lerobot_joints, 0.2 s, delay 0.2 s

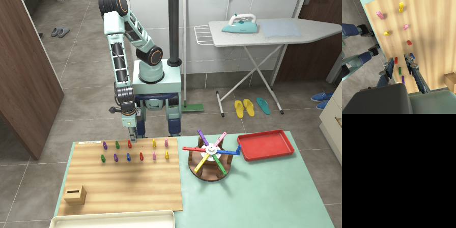R joints 47 24 39 127 -26 36 -79, 396 -88 140, 0 0 -100, 100 -2 0, 37. Torso joints 452. Base. Camera 1163 82 1131, -67 1 -74, 4 100 -2
{"j1.pos": 47.5, "j2.pos": 24.5, "j3.pos": 38.7, "j4.pos": 126.8, "j5.pos": -25.9, "j6.pos": 36.4, "j7.pos": -78.8, "grip.pos": 27, "t1.pos": 451.6, "forward.pos": 0.0, "left.pos": 0.0, "turn_left.pos": 0.0}

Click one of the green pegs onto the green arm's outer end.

{"j1.pos": 56.4, "j2.pos": 29.9, "j3.pos": 33.2, "j4.pos": 124.8, "j5.pos": -31.0, "j6.pos": 33.0, "j7.pos": -90.3, "grip.pos": 27, "t1.pos": 451.6, "forward.pos": 0.0, "left.pos": 0.1, "turn_left.pos": 0.0}
